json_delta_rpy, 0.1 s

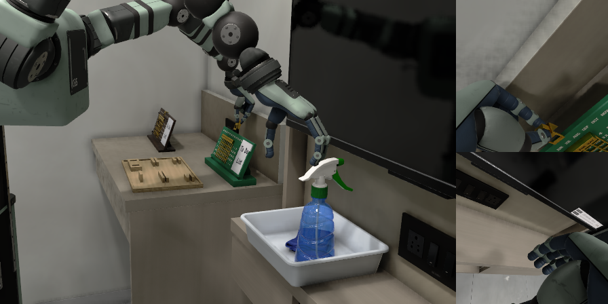R 538 -322 299, -1 1 -100, 93 -36 -1, 61, tips 13 3 105, 17 76 105, 3 76 105, -11 76 102. L 500 598 170, -25 -7 -96, -87 -42 26, 0, tips 12 -31 104, 14 -44 105, 5 -38 52, -8 -35 47. Base. Camera 415 -1110 507, 3 97 -25, 100 -2 2

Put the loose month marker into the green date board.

{"right": {"position": {"x": 0.3, "y": 0.3, "z": 0.0}, "grip": 0.76}, "left": {"position": {"x": 0.1, "y": 1.1, "z": -4.2}, "rotation": {"roll": -0.3, "pitch": 1.9, "yaw": 0.5}}}
